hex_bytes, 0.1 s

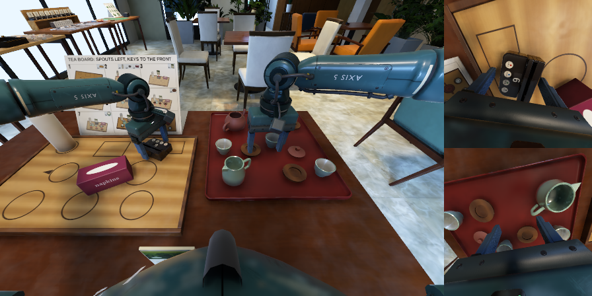R 123 322 348, 1 100 -1, -100 1 -7, 74. L -230 385 421, 0 100 0, -43 0 -90, 90. Base. Head 0 43. Camera 1179, 0 68 73, 100 0 0

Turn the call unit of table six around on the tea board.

80080080080080080053280080280A8008008002E4800800800800800
